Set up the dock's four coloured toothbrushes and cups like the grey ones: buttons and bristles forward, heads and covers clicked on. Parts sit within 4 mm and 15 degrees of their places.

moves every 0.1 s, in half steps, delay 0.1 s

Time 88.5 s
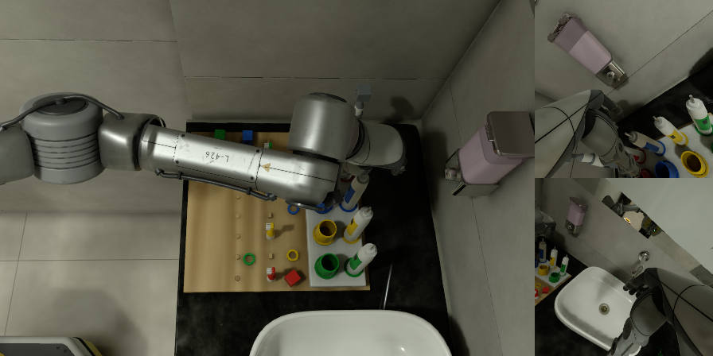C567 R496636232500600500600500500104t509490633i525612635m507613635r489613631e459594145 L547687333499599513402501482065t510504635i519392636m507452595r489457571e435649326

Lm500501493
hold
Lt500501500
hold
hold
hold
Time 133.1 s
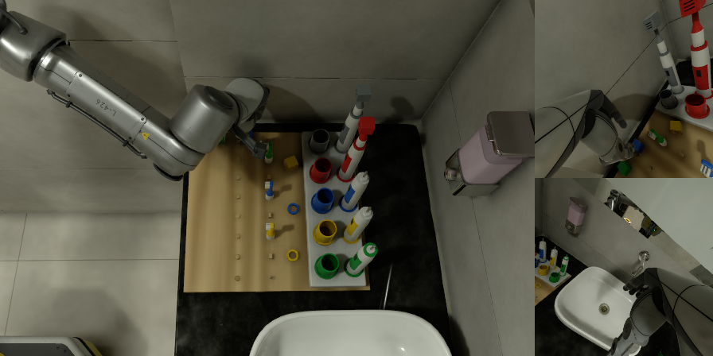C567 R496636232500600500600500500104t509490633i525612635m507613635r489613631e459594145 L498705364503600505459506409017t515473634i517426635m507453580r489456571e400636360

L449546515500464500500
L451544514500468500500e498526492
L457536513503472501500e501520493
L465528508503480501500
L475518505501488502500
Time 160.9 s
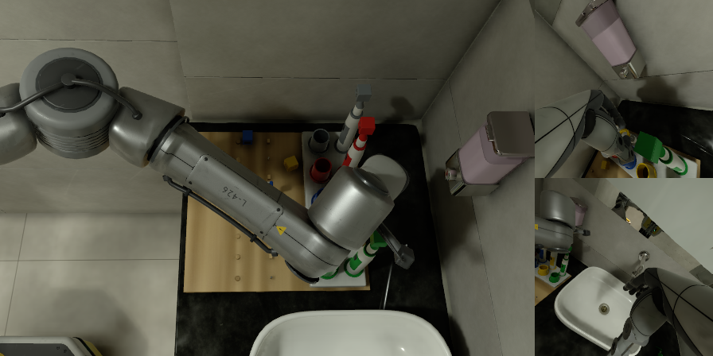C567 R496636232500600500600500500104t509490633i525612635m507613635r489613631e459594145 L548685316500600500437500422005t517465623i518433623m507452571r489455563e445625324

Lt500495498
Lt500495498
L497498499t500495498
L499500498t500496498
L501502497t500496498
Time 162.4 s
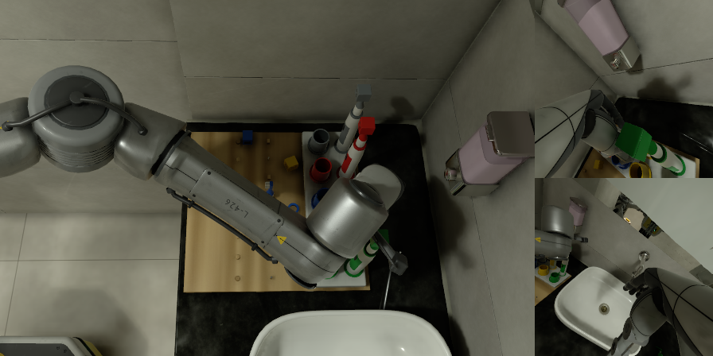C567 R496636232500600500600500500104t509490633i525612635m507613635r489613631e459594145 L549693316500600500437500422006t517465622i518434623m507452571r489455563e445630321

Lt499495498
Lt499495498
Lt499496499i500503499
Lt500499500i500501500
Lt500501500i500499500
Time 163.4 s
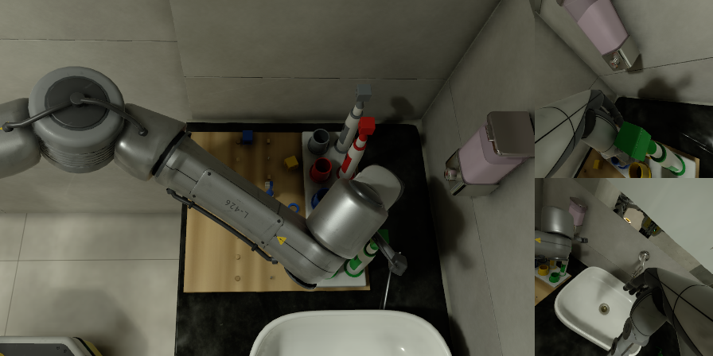C567 R496636232500600500600500500104t509490633i525612635m507613635r489613631e459594145 L549694316500600500437500422008t517467622i519432623m507452571r489455563e445630321

Lt499506500m500501506r500501505
Lm500500506r500501506
L496494497i500498501m500500506r500501505
L496476497r500500503
L495456498r500500502
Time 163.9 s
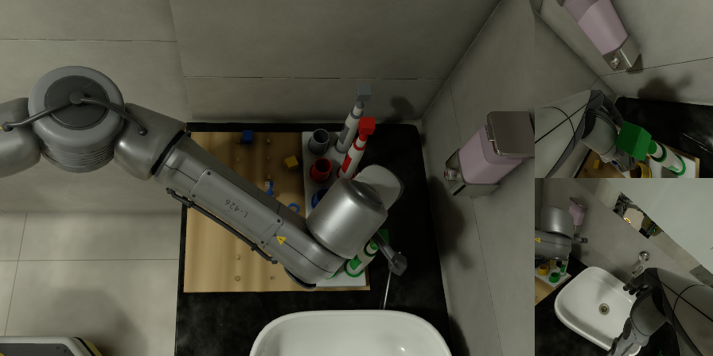C567 R496636232500600500600500500104t509490633i525612635m507613635r489613631e459594145 L548693316500600500437500422018t516473622i518426623m507453578r489457570e445630321

L484444504500494500500m500500501
L469446515500486500500
L458468519500484500500e485484527
L452496525500484500500e482496529
L447532528501480502500e480516522
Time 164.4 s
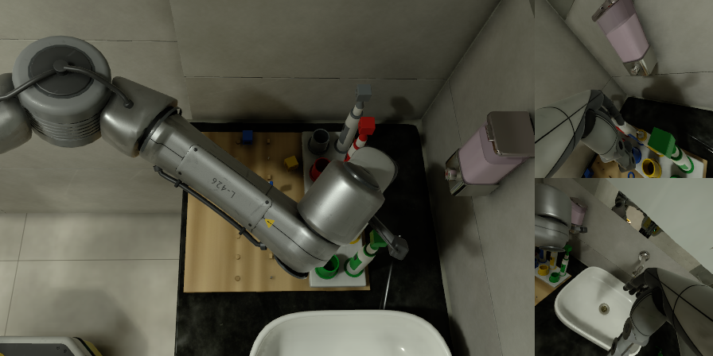C567 R496636232500600500600500500104t509490633i525612635m507613635r489613631e459594145 L542683319501600500444500417018t516473622i518425624m507453580r489456571e443624328

L445560529501476502500e479532516
L445580529500474500500e481544511
L447590525500472500500e485548502
L451596523500472500500
L457598517501472502500
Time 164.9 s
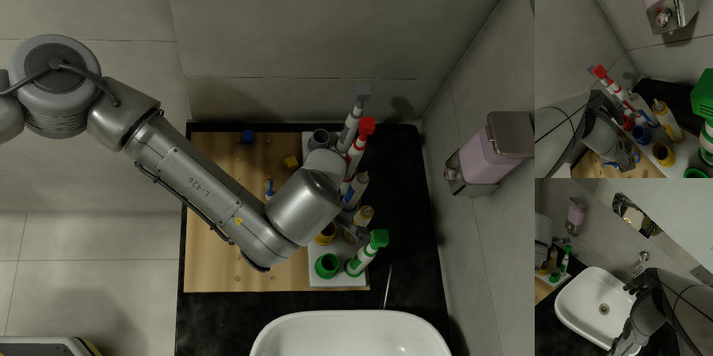C567 R496636232500600500600500500104t509490633i525612635m507613635r489613631e459594145 L529701327501600500464500407018t516473622i518425624m507453580r489456571e436632334

L463594512501474502500
L468582509500476500500
L474564507500482500500
L481546504500490500500
L489522501e506510485
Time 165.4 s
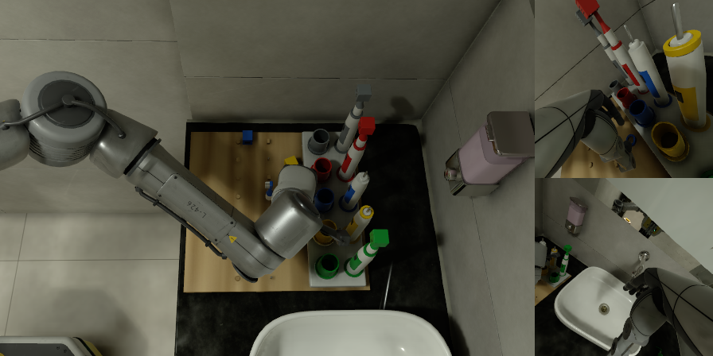C567 R497636232500600500600500500104t509490633i525612635m507613635r489613631e459594145 L522723330500600500483500401018t516473622i518425624m507453580r489456571e434645330

L495506498500498500500
hold
hold
hold
L496506497t500499500i500502500
L496516497t500497500i500504499m500500499r500500499
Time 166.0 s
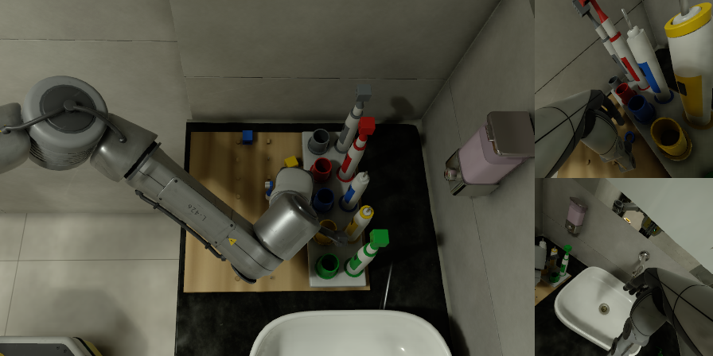C567 R496636232500600500600500500104t509490633i525612635m507613635r489613631e459594145 L521725330500600500485500401018t516473622i518425624m507453580r489456571e434646329

L496520497502500499500t500499500i500501500m500500501r500500501
L497516499
L496514497m500500501r500500501
L496510497
hold
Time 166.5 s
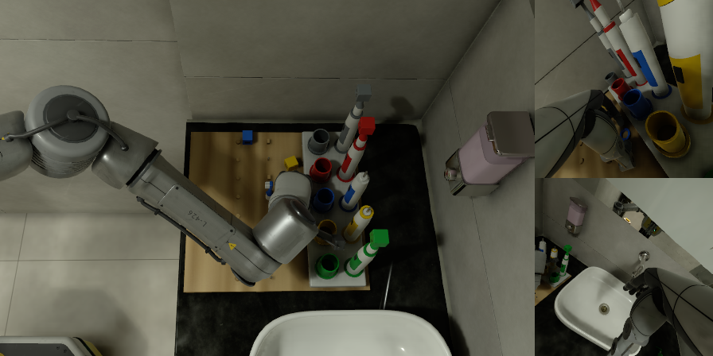C567 R496636232500600500600500500104t509490633i525612635m507613635r489613631e459594145 L521730330500600500485500401016t516472622i518427624m507453581r489456572e434649327

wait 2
Lt500498500i500502500
Lt501495500i500505500
hold
Lt501495500i501505500
Lt501495500i501505500
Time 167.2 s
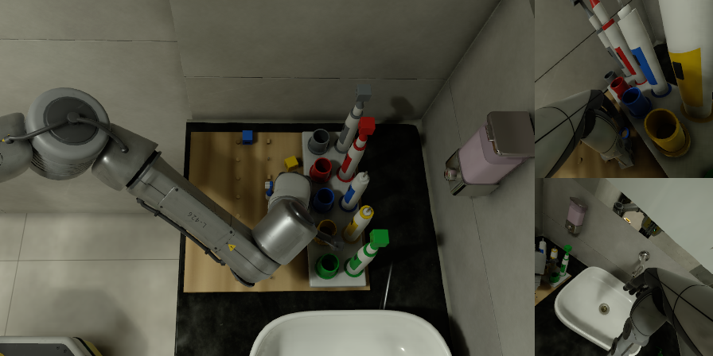C567 R496636232500600500600500500104t509490633i525612635m507613635r489613631e459594145 L521730331500600500485500401011t517468622i518430623m507453580r489456572e434649327

Lt501495500
Lt500498499i500501499r500500499
L499500498t500496498i500504498m500500497r500500497
hold
L496492497t500495499m500500496r500500497
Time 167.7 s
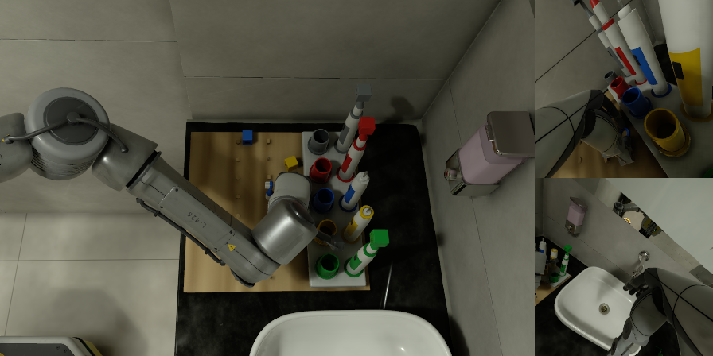C567 R496636232500600500600500500104t509490633i525612635m507613635r489613631e459594145 L521730330500600500485500401007t517466622i518432623m507453580r489456571e434649327

L496484497t500495499m500500497r500500497
L497478499t500495499m500500497r500500497
L499476498t500496499m500500497r500500497
L499468498500502500500
L503456498500506500500m500500497r500499498
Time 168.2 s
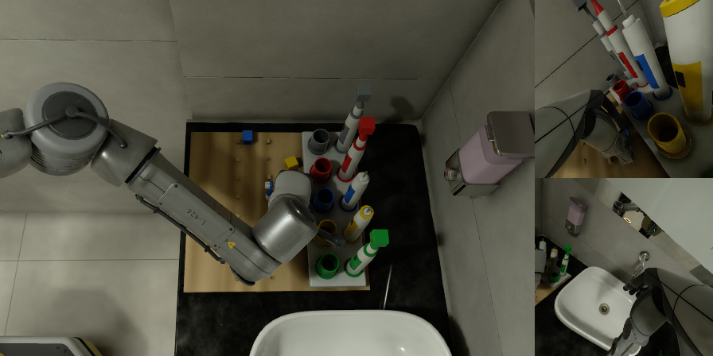C567 R496636232500600500600500500104t509490633i525612635m507613635r489613631e459594145 L521727330500600500485500401006t517465622i518433623m507453574r489456566e434648328

L509438500500510500500e508466514
L516422496500512500500e510458513
L525406495500514500500m500499499r500499499e514454508
L530398497500516500500e516450505
L532400496500516500500e521450500
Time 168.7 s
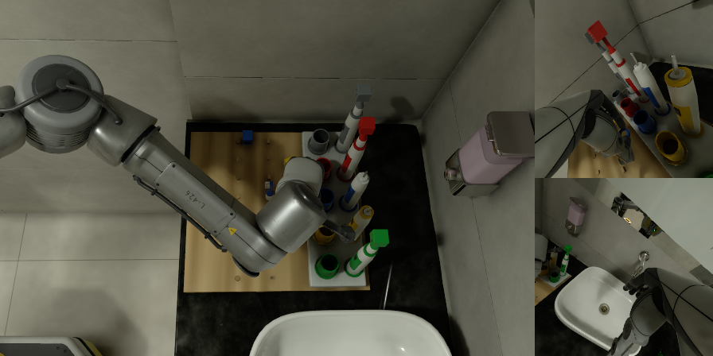C567 R496636232500600500600500500104t509490633i525612635m507613635r489613631e459594145 L525711330501600500476500403006t517465622i518433623m507453571r489455564e435639333

L532406496500512500500
L537408496
L539408496500502500500
L537418497
L535436497
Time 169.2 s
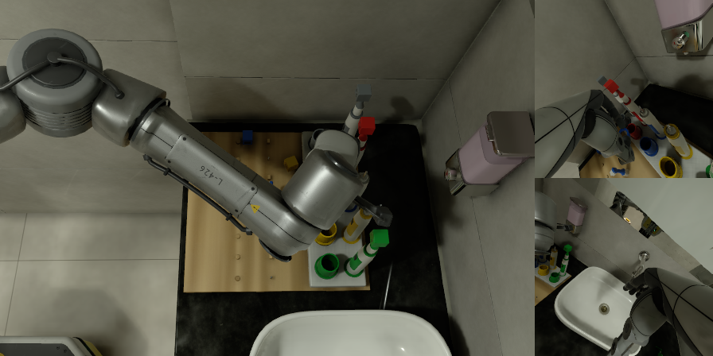C567 R496636232500600500600500500104t509490633i525612635m507613635r489613631e459594145 L535687330501600500468500405006t517465622i518433623m507452571r489455563e439627332

L534462499
L533488502
L534508508
L535520513
L522526511
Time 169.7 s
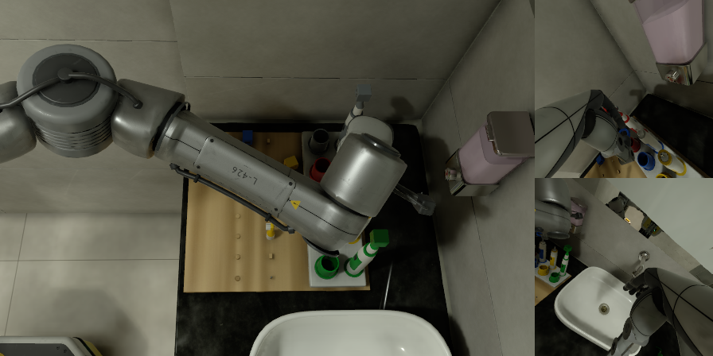C567 R496636232500600500600500500104t509490633i525612635m507613635r489613631e459594145 L544679331500600500468500405006t517465622i518433623m507452571r489455563e446623323

L506526503
L497516499
L495506498
hold
hold
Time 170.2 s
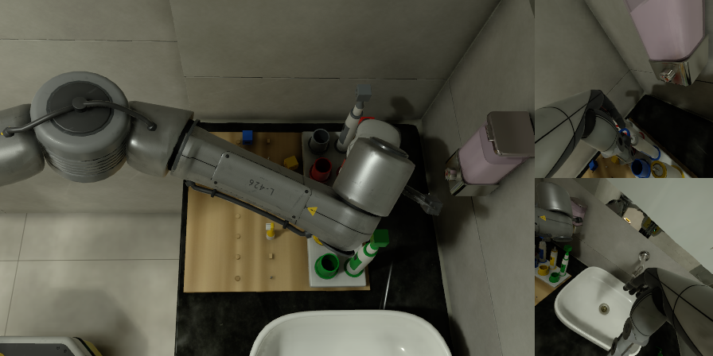C567 R496636232500600500600500500104t509490633i525612635m507613635r489613631e459594145 L548685333500600500468500405006t517465622i518433623m507452571r489455563e449626317

hold
L497506495t500495498
L499516494e507506476
L497524495
L496524497
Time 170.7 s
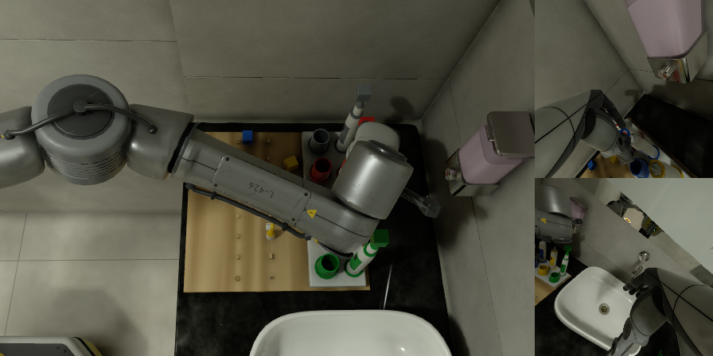C567 R496636232500600500600500500104t509490633i525612635m507613635r489613631e459594145 L548687332500600500468500405006t517465622i518433623m507452571r489455563e449627316

L494524497
L496518497
L496512497
L495508496
hold
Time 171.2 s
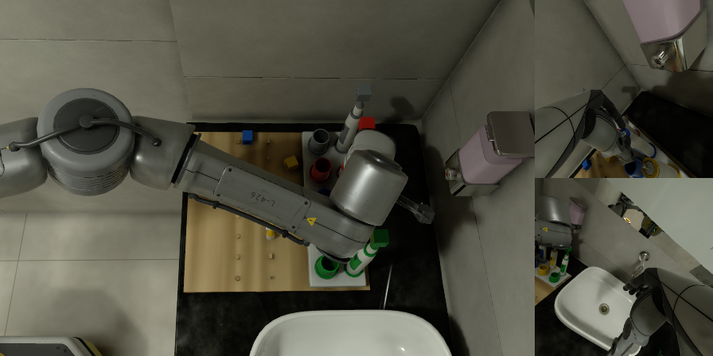C567 R496636232500600500600500500104t509490633i525612635m507613635r489613631e459594145 L548693332500600500468500405006t517465622i518433623m507452571r489455563e449630314

hold
L495500498
hold
Lt500496499i501504500
Lt500497499i501503500
Lt500499500i500501500
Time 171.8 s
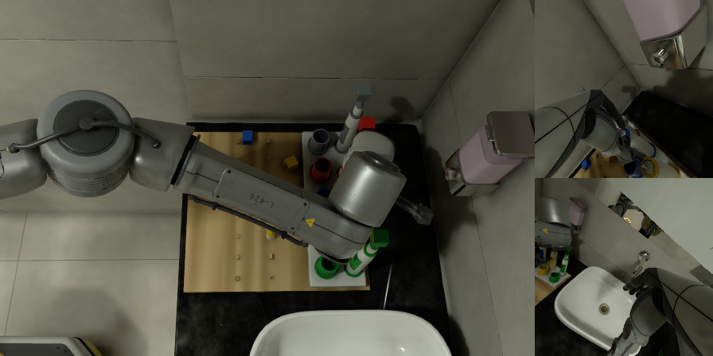C567 R496636232500600500600500500104t509490633i525612635m507613635r489613631e459594145 L548693332501600500468500405006t517464622i518433623m507452571r489455563e449630314

Lt500501500i500499500
hold
Lt500501500i500498500
Lt500502500
Lt499504500i499496500
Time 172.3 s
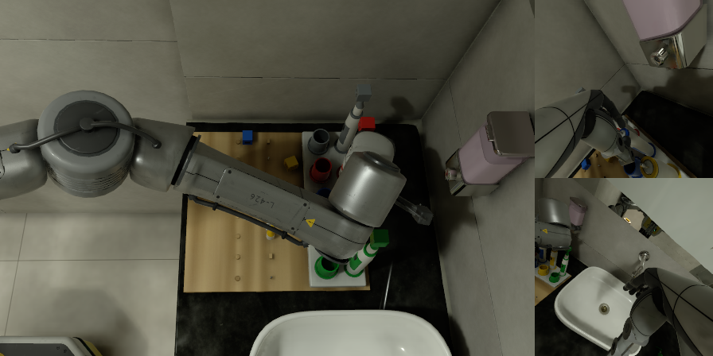C567 R496636232500600500600500500104t509490633i525612635m507613635r489613631e459594145 L548694332501600500468500405007t517466622i519432623m507452571r489455563e449630314

Lt499507500i499494500m500501503r500501502
Lm500501506r500501505
Lm500500506r500501506
L496494497m500500505r500501505
L495476496m500500504r500501503
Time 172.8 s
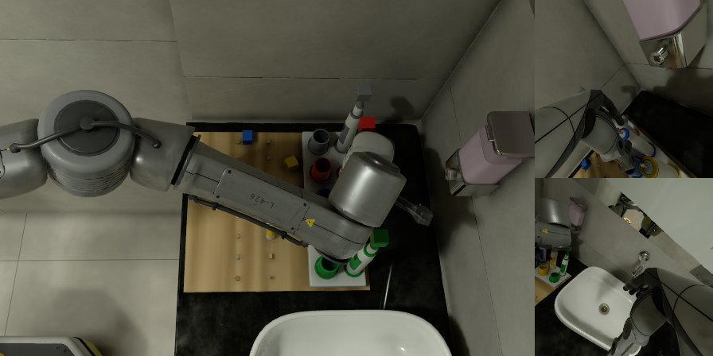C567 R496636232500600500600500500104t509490633i525612635m507613635r489613631e459594145 L548694332501600500468500405017t516472622i518426623m507453576r489456568e449630314

L496458493
L500448484r500500501
L505452472
L498460467
L483468473
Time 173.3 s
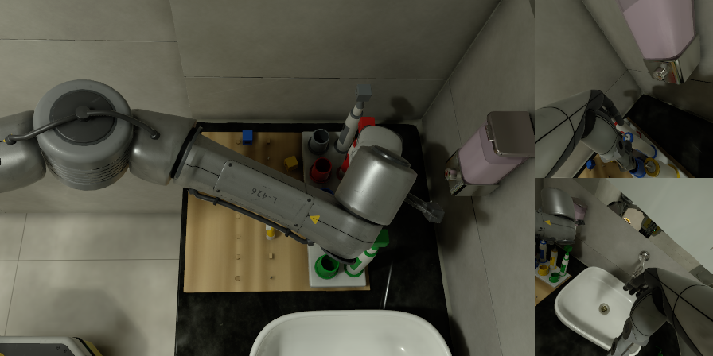C567 R496636232500600500600500500104t509490633i525612635m507613635r489613631e459594145 L549685330501600500468500405017t516473622i518425623m507453580r489457571e450626314

L457476489e480488546
L435480502e466486570
L423488513
L426498516
L444518515
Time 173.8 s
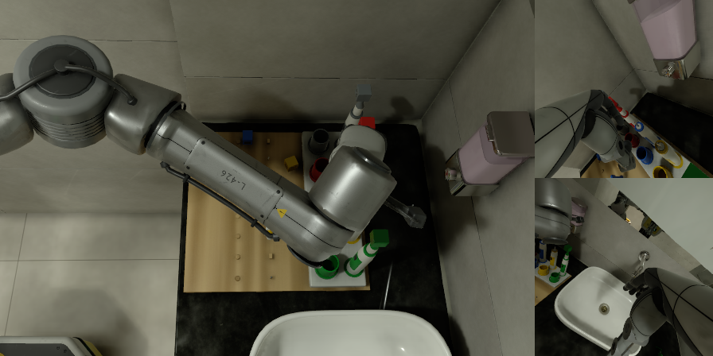C567 R496636232500600500600500500104t509490633i525612635m507613635r489613631e459594145 L539679328501600501468501405018t516473622i518425623m507453580r489456571e442623329

L464534513
L480542513
L488538511
L491524508
hold
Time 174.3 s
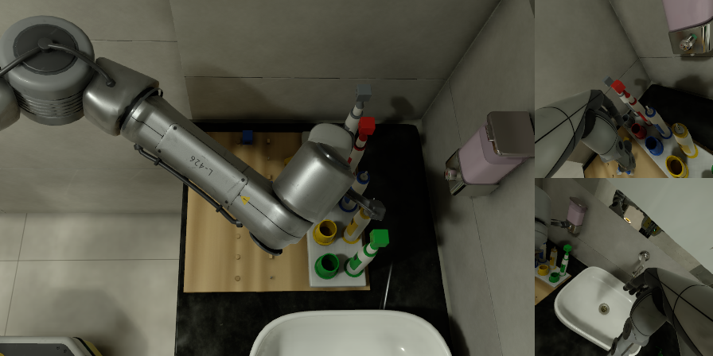C567 R497636231500600500600500500104t509490633i525612635m507613635r489613631e459594145 L530687332501600500468500405018t516473622i518425623m507453580r489456571e436627336

hold
hold
Li500500501
Lt499503504i499495505
Lt497513510i498484511
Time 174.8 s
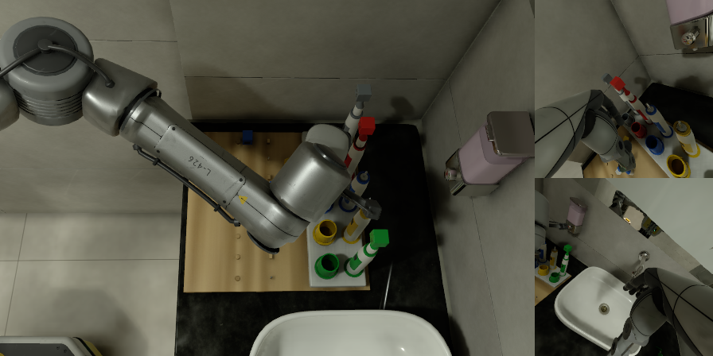C567 R496636232500600500600500500104t509490633i525612635m507613635r489613631e459594145 L530689332501600500468500405018t516473622i517425624m507453580r489456571e436627336

Lt495526512i499471511
Lt494530507i500471505
Lt496524501
Li501491499
Lt499506499
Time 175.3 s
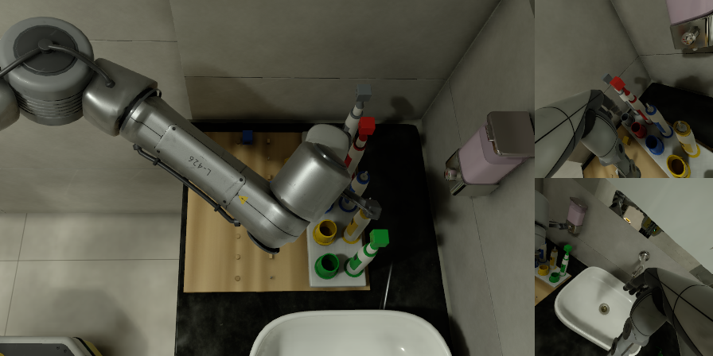C567 R496636232500600500600500500104t509490633i525612635m507613635r489613631e459594145 L530689332501600500468500405069t509507634i516390635m507453580r489456571e436627336

Li500499500
L497498499t501496501i500502501
L495506503499494498500t501492501i499504501
L491516509501488497500t502489501i500507501
L489524513500482496500t502489500i500510501
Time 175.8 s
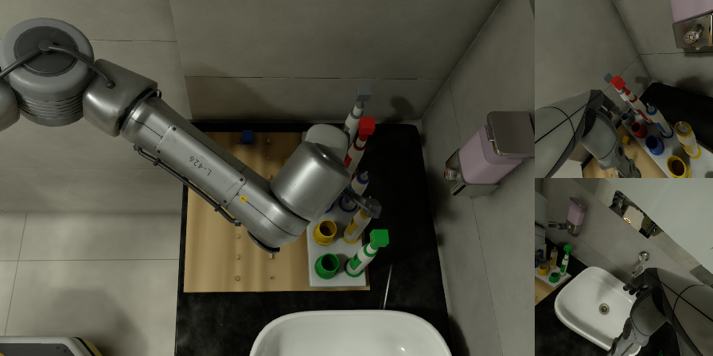C567 R496636232500600500600500500104t509490633i525612635m507613635r489613631e459594145 L530690333501600500470500405066t510504634i516391635m507453580r489456571e436628336

L488528516500480496500t502491500i500510500
L486528517500478496500t502491500i500510500
L487530518500478496500t502491500i500509500
L486530519499478494500t502490500i500510500
L486528519499478494500t502491500i500510500e505516488
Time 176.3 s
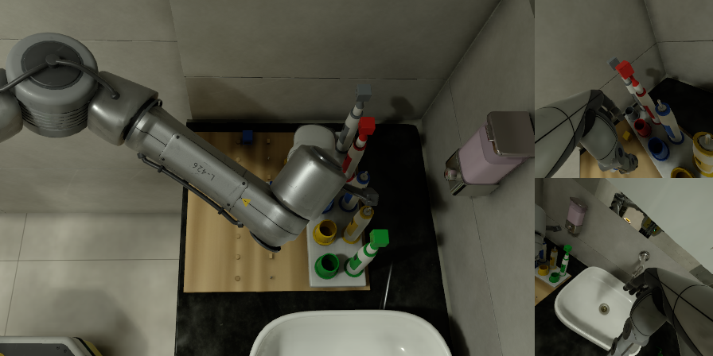C567 R496636232500600500600500500104t509490633i525612635m507613635r489613631e459594145 L527698338505600500488500401042t512489634i516407636m507453580r489456571e435633335

L486528519500478496500t502491500i500510500
L486526519500478496500t501492500i500510500
L484528520500478496500t501493500i500506500
L485526522502478495500t501494500i500506499
L485526522502478495500t500501500i500505499
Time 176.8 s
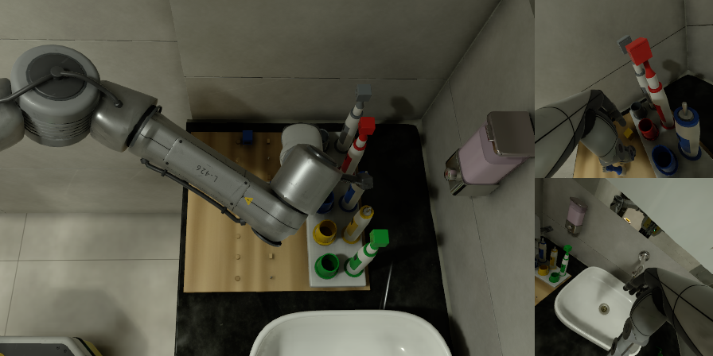C567 R496636232500600500600500500104t509490633i525612635m507613635r489613631e459594145 L525706344509600500508500400023t514476634i516421636m507453580r489456571e435637334

L485526522502478495500t500497499i501510498m500500497r500500497
L486526519502478495500t500499500i500502500m499500500r500500501
L486526519502478495500t500498500r500500501
L486526519502478495500t500494499i500502500m500500499r500500499
L485526518503478496500t500499500i499499500m500500501r500500501
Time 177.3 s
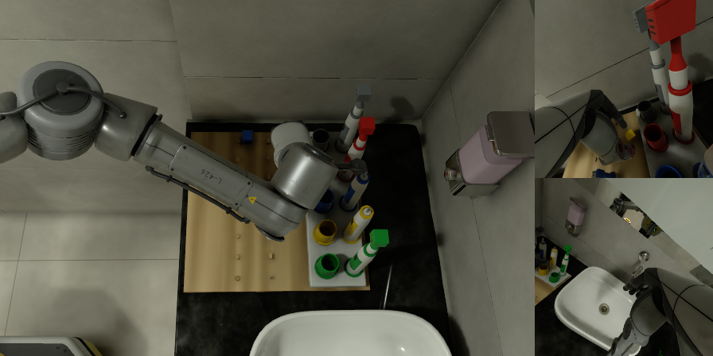C567 R496636232500600500600500500104t509490633i525612635m507613635r489613631e459594145 L522713350514599504528500404018t515474634i517427635m506453580r489457571e434642331

L487522514503482496500t500497500i500503500m501500500r499500500
L489516513501486497500t499502501i499498501m500500502r500500501
L491514509501490497500
L492510507501492497500
L493504504
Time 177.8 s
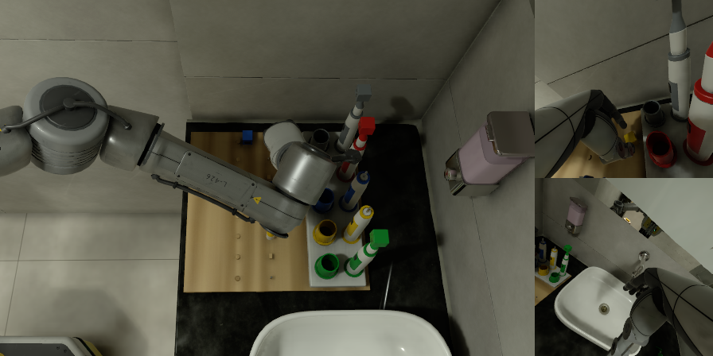C567 R496636232500600500600500500104t509490633i525612635m507613635r489613631e459594145 L520719354516599506540500409017t515473634i516426636m507453580r489457571e435646328

hold
hold
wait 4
L495506496500498500500
L495516496
L495522496502498499500
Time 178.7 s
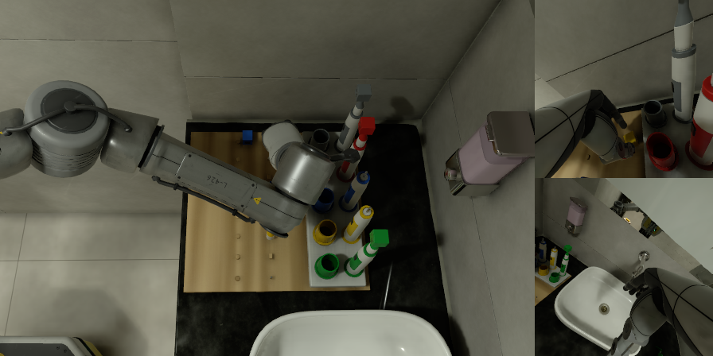C567 R496636232500600500600500500104t509490633i525612635m507613635r489613631e459594145 L519721354516599507542499409017t515473635i516426636m507453580r489456571e435647327

L496520497
L496516497
L496510497500500500500
hold
L496498497
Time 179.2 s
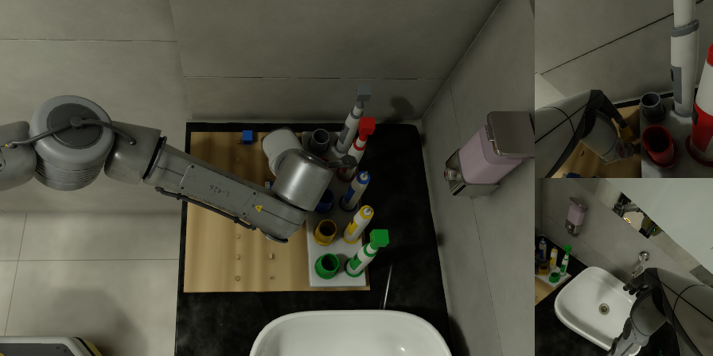C567 R496636232500600500600500500104t509490633i525612635m507613635r489613631e459594145 L519726354516598507543500410017t515473635i516426636m507453580r489456571e436650324

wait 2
Lt501495500i500505500
Lt501494500i500507500
Lt501494500i501507500
Lt501495500i501507500
Lt500499499i500503499
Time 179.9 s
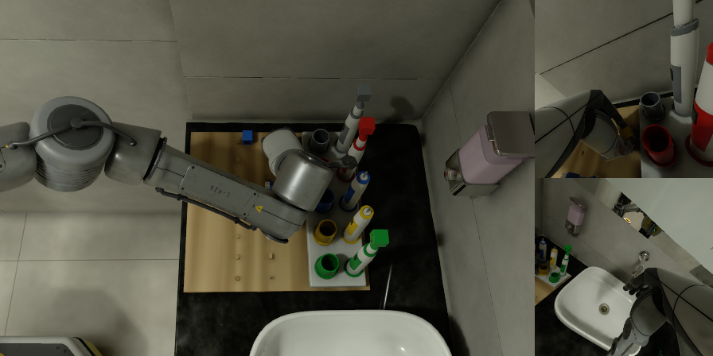C567 R496636232500600500600500500104t509490633i525612635m507613635r489613631e459594145 L519726354516598507543500410009t516468635i516432636m507453580r489456571e436650323

Lt501485495i502516494m500500498r500500499
Lt503471488i505529487m500500496r500500497
Lt505461482i508536481
L496490497t504462482i507536481m500500497r500500497
L495478496t505463483m500500497r500500497e506486503
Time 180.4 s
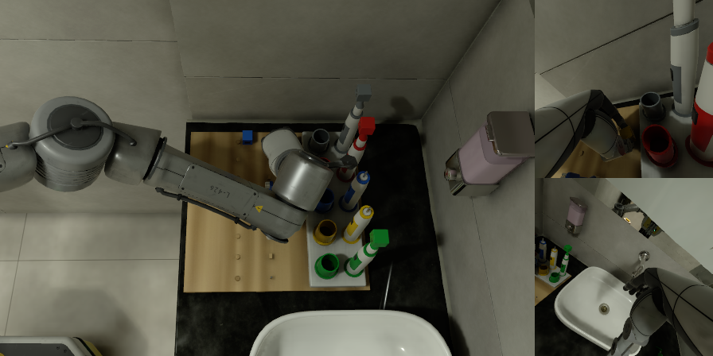C567 R496636232500600500600500500104t509490633i525612635m507613635r489613631e459594145 L519726354516598507543500410005t516466634i518435635m507453577r489456568e436650323

L494462490500504500500t504463483m500500497r500500497
L491450475500510500500t504464483m500500497r500500497
L490448453500518500500t504463483m500500497r500499497
L487454427500524500500t504463483m500500497r500499497
L483458409498528501500t504464483m500500497r500499497
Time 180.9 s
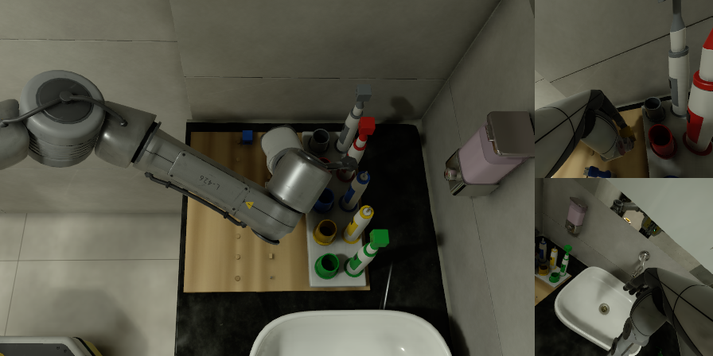C567 R496636232500600500600500500104t509490633i525612635m507613635r489613631e459594145 L519717349517598507536500407005t516465634i517435635m507453573r489456564e433645331

L478456400498530501500t505464483m500500497e488486520
L470454402498530501500t505464483m500499497r500499498e491480521
L464452410500528500500t505464483r499498499
L461462423500524500500t505464483
L467480436499520503500t505464483
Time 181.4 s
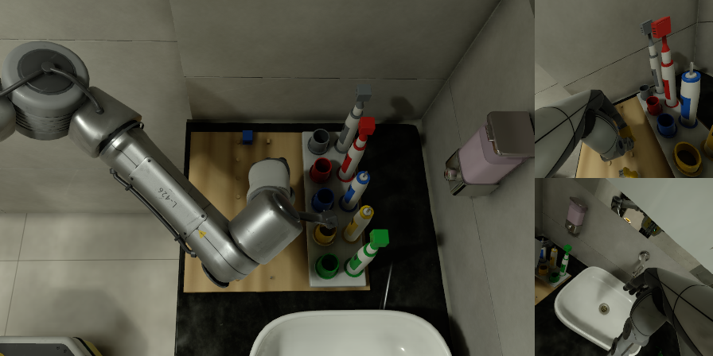C567 R496636231500600500600500500104t509490633i525612635m507613635r489613631e459594145 L513706326518598503512500401006t516465634i517435635m507452568r489454560e428641339

L475502455499512503500t505464483
L486516476498506501500t505464483
L494518490t505464483
Lt505464483
Lt505464483
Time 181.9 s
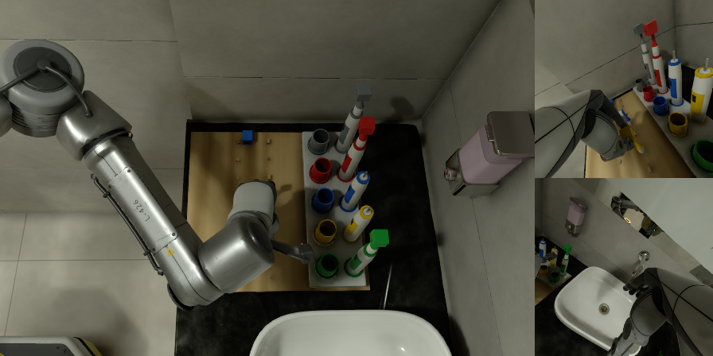C567 R497636232500600500600500500104t509490633i525612635m507613635r489613631e459594145 L508706317518598500502500400006t516465634i517435635m507451568r488453560e427642340

L496498497t505464483
Lt505464483
Lt505464483
L499498498t505464483
L499500498t505464483
L498502497t505464483
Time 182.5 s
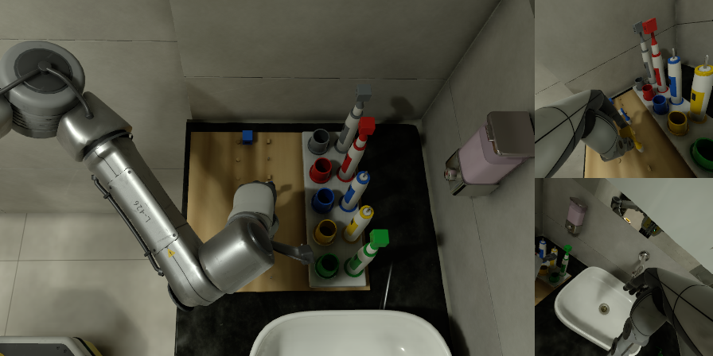C567 R496636232500600500600500500104t509490633i525612635m507613635r489613631e459594145 L508707316518598500502500400006t516465634i517435635m507451568r488453560e427643340

L496508497t505464483
L496514497t505464483
L497512499t505464483
Lt505464483
Lt505464483
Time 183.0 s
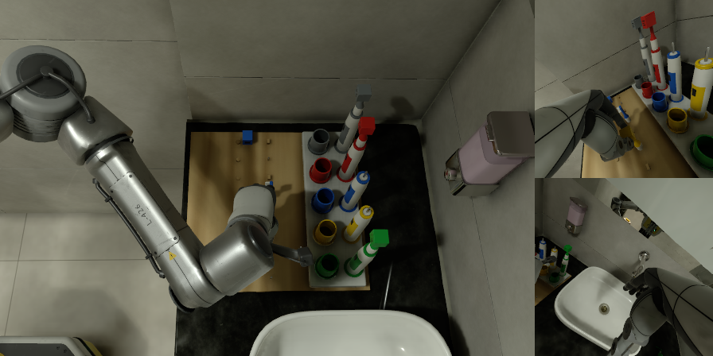C567 R496636232500600500600500500104t509490633i525612635m507613635r489613631e459594145 L508710316518598500502500400006t516465634i517435635m507451568r488453560e426644339

Lt505464483
Lt505464483
L498502497t505464483
L498512497t505464483
L496516497t505464483
L497516499t505464483
L499514498t505464483
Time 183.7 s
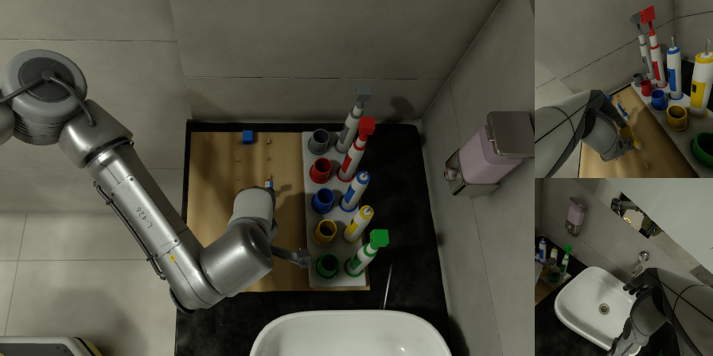C567 R496636232500600500600500500104t509490633i525612635m507613635r489613631e459594145 L508712316518598500502500400006t516465634i517435635m507451568r488453560e426645339

L498516497t505464483e508506489
L498520497t505464484e508506489
L498524497t505464484
L498524497t504464483
L498524497t504464483
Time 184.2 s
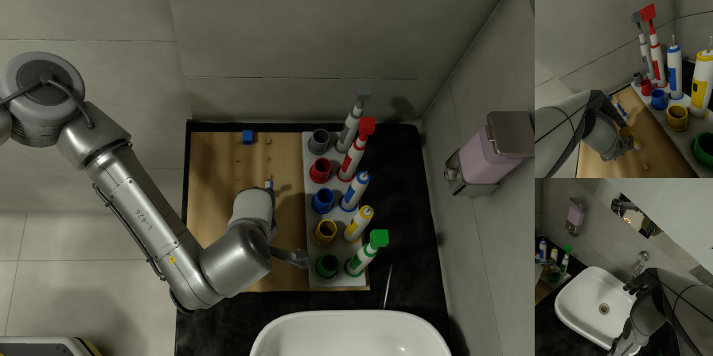C567 R496636231500600500600500500104t509490633i525612635m507613635r489613631e459594145 L508713317519598501502500400005t516465633i517435635m507451568r488453560e427646338

Lt504464483
Lt504464484
Lt504464484
Lt504464483
Lt504464483
L498518497t504464483
L498508497t504464484
L498498497t504464483
L498490497t504464483
L495482496t504464483
